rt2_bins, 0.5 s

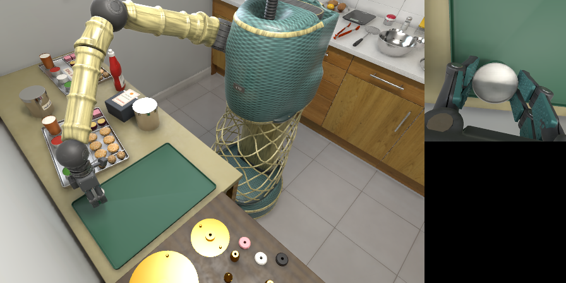R 889 -92 92, 1 0 -100, 22 98 1, 58. Base. Camera 978 537 938, -50 -44 -74, -68 73 2

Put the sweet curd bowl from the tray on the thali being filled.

0 122 33 135 128 128 128 132 128 128 128
